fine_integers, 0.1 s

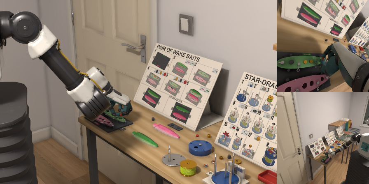R 294 -527 30, 0 -1 -100, -9 -100 1, 0, tips 17 35 106, 19 56 108, 6 45 63, -10 42 56, -22 42 51. Base. Camera -1388 -243 837, 91 -19 -38, -22 -98 -2
29372,-52706,2982,31325,-1430,14,22,1740,3537,10562,1853,5644,10768,635,4475,6322,-998,4248,5597,-2184,4181,5064,0,0,0

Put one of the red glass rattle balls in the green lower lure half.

29519,-52361,2554,31373,-1239,55,0,1786,4211,10232,1967,4970,10405,636,4484,6326,-1011,4268,5584,-2146,4183,5052,0,-9,1
